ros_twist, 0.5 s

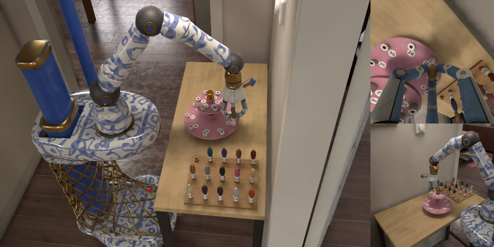R 527 89 928, 0 0 -100, 17 -98 0, 20, tips 0 -18 146, 16 9 146, -15 9 146. Base. Camera 601 -1028 2070, -16 67 -73, 99 15 -9

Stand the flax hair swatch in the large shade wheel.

twist: {linear: {x: -0.003, y: -0.004, z: 0.032}, angular: {x: 0.00, y: 0.00, z: 0.03}}
gripper: {position: 0.027}
thumb: {thumb_x: 0.000, thumb_y: -0.002, thumb_z: 0.000}
index: {index_x: 0.000, index_y: 0.000, index_z: 0.000}
middle: {middle_x: -0.002, middle_y: 0.002, middle_z: 0.000}
cmd_vel: {linear: {x: 0.000, y: 0.000}, angular: {z: 0.000}}
